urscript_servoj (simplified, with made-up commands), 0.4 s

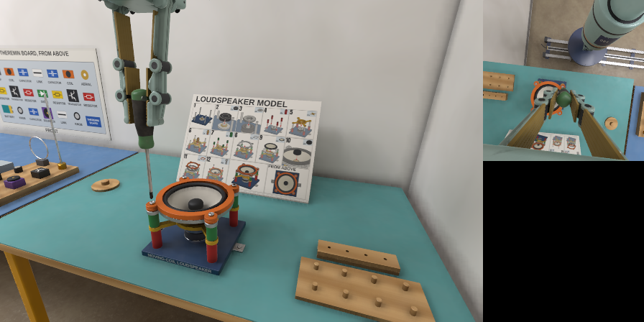R joints 30 11 119 -3 56 154, 476 -272 293, -11 1 -99, 3 100 1, 32. Torso joints 19. Camera 96 -565 375, 89 27 -36, 30 -95 2
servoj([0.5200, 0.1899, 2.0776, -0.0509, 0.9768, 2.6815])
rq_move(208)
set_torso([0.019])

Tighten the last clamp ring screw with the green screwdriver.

servoj([0.4825, 0.1649, 2.1015, -0.1223, 0.9301, 2.0932])
rq_move(217)
